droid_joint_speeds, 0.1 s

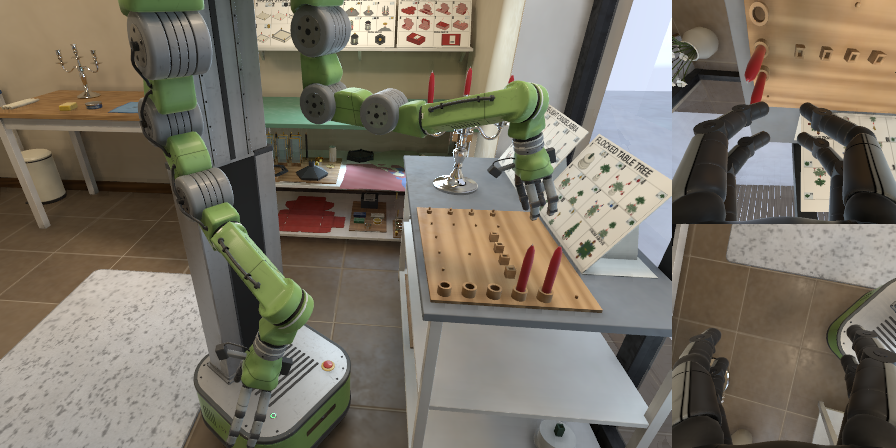R joints 8 -27 53 50 127 102 6, 340 -329 678, -20 -34 -92, -75 66 -8, 126, tips 18 -74 147, 18 74 147, -18 74 147, -18 -74 147. L joints 10 3 74 31 25 -108 -29, 624 331 952, 27 21 -94, -61 79 0, 31, tips 19 24 147, 18 -24 147, -18 -23 147, -18 23 147. Torso joints 722. Base. Camera 816 -596 1379, -57 66 -49, 76 65 -1

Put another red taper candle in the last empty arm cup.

[0.00, -0.01, 0.00, 0.01, 0.00, 0.00, 0.00, 0.00, 0.000, 0.000, 0.000, 0.000, 0.000, 0.000, 0.000, 0.000, 0.000, 0.000, 0.000, 0.000, -0.23, 0.35, -0.41, -0.20, -0.16, 0.28, 0.09, 0.75, 0.000, 0.000, 0.000, 0.000, 0.000, 0.000, 0.000, 0.000, 0.000, 0.000, 0.000, 0.000, 0.000, 0.000, 0.000, 0.00]
